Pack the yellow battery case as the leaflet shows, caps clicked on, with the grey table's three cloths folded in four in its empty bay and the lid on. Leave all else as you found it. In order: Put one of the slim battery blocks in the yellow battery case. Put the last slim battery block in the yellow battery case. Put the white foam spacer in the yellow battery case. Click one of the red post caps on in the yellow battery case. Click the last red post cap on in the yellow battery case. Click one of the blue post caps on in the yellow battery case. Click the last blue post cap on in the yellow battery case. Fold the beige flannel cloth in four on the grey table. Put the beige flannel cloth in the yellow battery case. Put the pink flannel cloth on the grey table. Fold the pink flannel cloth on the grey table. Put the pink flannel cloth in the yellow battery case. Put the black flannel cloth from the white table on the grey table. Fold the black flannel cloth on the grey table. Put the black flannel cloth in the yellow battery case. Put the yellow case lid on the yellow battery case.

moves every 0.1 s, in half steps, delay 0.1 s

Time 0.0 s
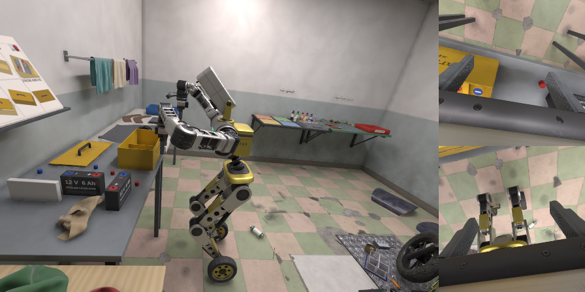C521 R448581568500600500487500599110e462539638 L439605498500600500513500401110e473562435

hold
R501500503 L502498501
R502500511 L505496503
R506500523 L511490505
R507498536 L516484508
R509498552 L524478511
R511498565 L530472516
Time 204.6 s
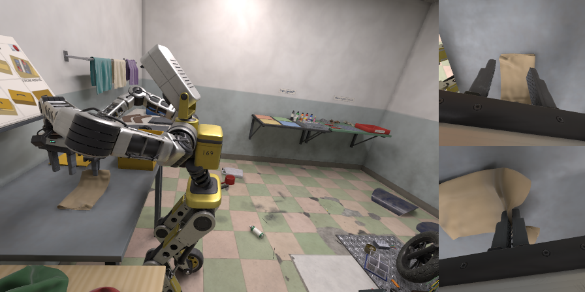C521 R373629456500600491494509599004e396541521 L382593398500600500401500513049e437537351

R500458500e500458500 L500460500e500458500
R500464500e499460497 L500464500e500460500
R499476502e498468496 L500474500e498464499
R500490500e498484496
hold
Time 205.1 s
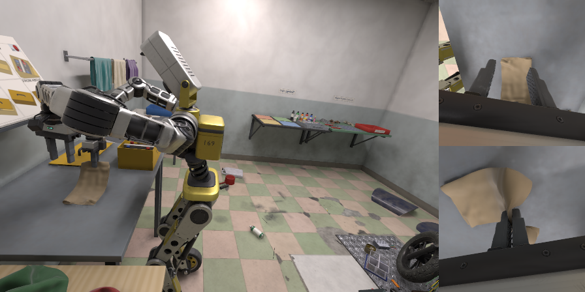C521 R373618456500600491494509599004e396531521 L382582398500600500401500513049e437525351

L500500500
hold
hold
R500496500
R500494500
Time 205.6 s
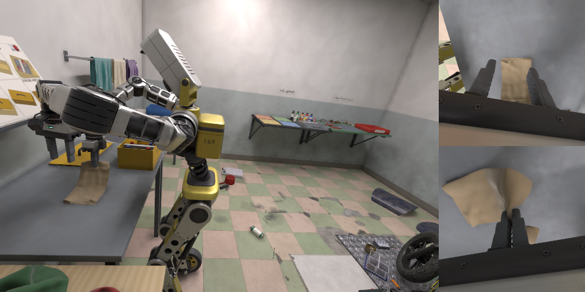C521 R373618456500600491494509599004e396530521 L382582398500600500401500513049e437525351

R500492500
R501488498
R501484498503500499500
R501480498
R501476496
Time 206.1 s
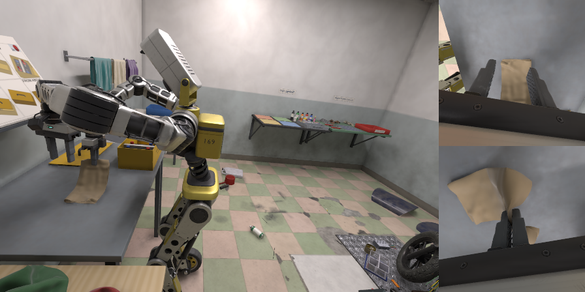C521 R373615456500600492494508599004e397529521 L382582398500600500401500513049e437525351

R502472497503500499500
R502466497
R503462495504498501500
R503458495
R504454493503498499500
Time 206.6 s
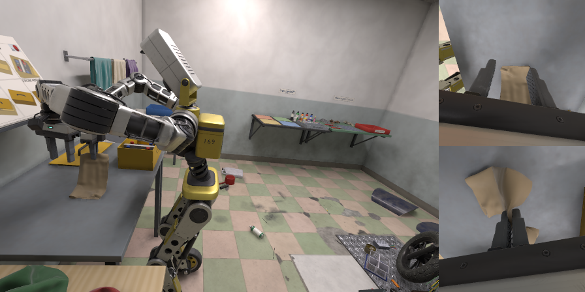C521 R373606455500600494493506600004e398525520 L382582398500600500401500513049e437525351

R503452495504498501500e513474492
R503448495504498501500e516470491
R506442499504500501500
R506440502504500501500
R507436507
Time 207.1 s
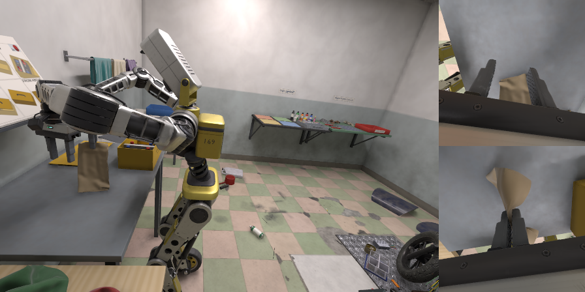C521 R375592453500600497492503600004e402518519 L382582398500600500401500513049e437525351

R507434512503498499500
R507432519
R508430524503500499500e522468517
R510430528e524468521
R510432531e523474527
